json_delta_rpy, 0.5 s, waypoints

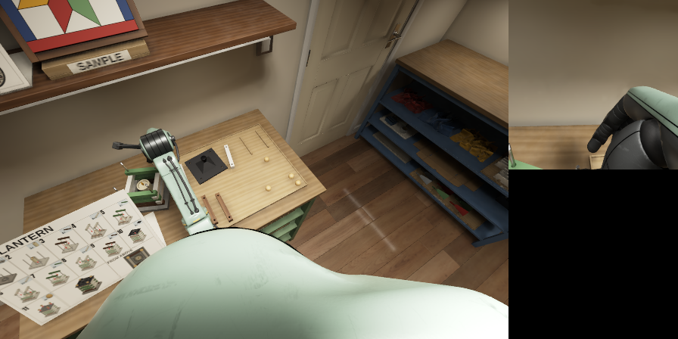R 683 183 207, 13 42 -90, 96 -27 1, 13, tips 20 34 149, 21 79 150, 8 52 89, -13 49 79. Base. Camera 97 -23 840, 52 -18 -83, -33 -95 0

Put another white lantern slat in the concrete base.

{"arm": {"position": {"x": -5.3, "y": -122.9, "z": -39.3}, "rotation": {"roll": -0.5, "pitch": 0.5, "yaw": -31.2}, "thumb": {"thumb_x": 0.2, "thumb_y": -0.4, "thumb_z": 0.0}, "index": {"index_x": 0.3, "index_y": -0.5, "index_z": 0.3}, "middle": {"middle_x": 0.0, "middle_y": 0.1, "middle_z": 0.2}, "ring": {"ring_x": 0.0, "ring_y": -0.1, "ring_z": -0.6}}}
